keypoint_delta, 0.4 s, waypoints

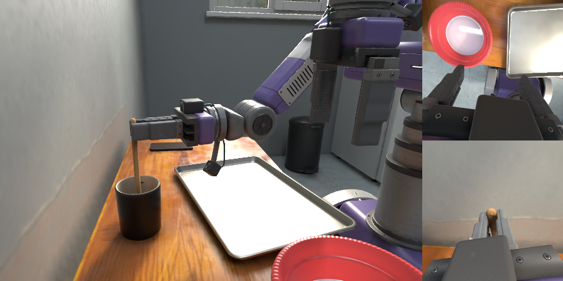R -123 136 466, -94 1 -35, -35 0 94, 17. L 169 91 358, 0 100 0, -14 0 99, 94. Camera 333, 0 31 95, 100 -2 0

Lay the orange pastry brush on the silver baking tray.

R507400504492504519504505488 L500500500
